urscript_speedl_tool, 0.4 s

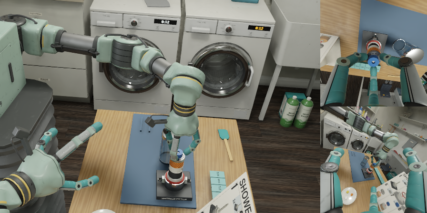R -133 556 591, 52 12 84, 85 -1 -53, 142, tips 0 -82 147, 71 41 147, -71 41 147. L 106 738 791, 0 100 0, -64 0 77, 34, tips 0 25 147, 22 -12 146, -22 -12 147. Camera 899, 4 59 81, 100 -7 0

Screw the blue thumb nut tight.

speedl(in_tool([0.000, 0.000, 0.000, 0.00, 0.00, 0.00]), a=5) # right
rq_move(0) # right
set_thumb([0.000, 0.000, 0.000]) # right
set_index([0.000, 0.000, 0.000]) # right
set_middle([0.000, 0.000, 0.000]) # right
speedl(in_tool([-0.001, 0.002, 0.001, 0.00, 0.00, -0.04]), a=5) # left
rq_move(207) # left
set_thumb([0.000, -0.012, 0.000]) # left
set_index([-0.015, 0.009, 0.000]) # left
set_middle([0.012, 0.007, 0.000]) # left
